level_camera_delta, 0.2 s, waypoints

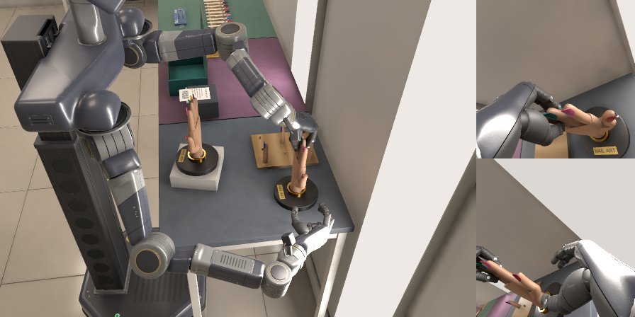R 188 926 774, -6 6 100, 100 0 6, 55, tips 15 12 124, 24 82 126, 6 82 125, -10 41 66, -21 39 60. L 178 848 946, -1 99 12, -91 4 -41, 7, tips 14 -35 124, 24 -55 125, 7 -58 125, -11 -43 56, -22 -42 51. Base. Camera 1046, 0 69 73, 100 0 0

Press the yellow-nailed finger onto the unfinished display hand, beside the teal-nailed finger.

R500500500500500500501t500500500i501500500m500500500r500500499l500500499 L500509500500500501493t503482493i498510496m499508497r500500500l500500500 B500500500
